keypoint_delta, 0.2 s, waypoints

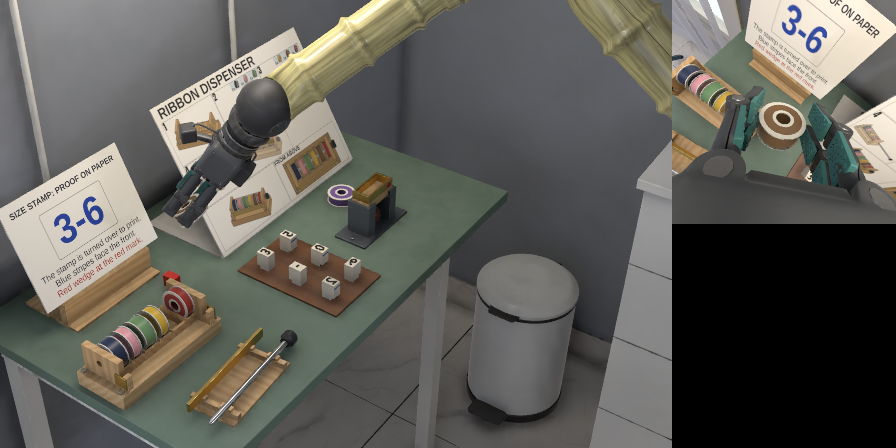R -236 933 1372, -58 81 13, 21 0 98, 55. Camera 1153, 0 58 81, 100 0 0

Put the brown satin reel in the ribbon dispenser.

R481483499533515484514515477
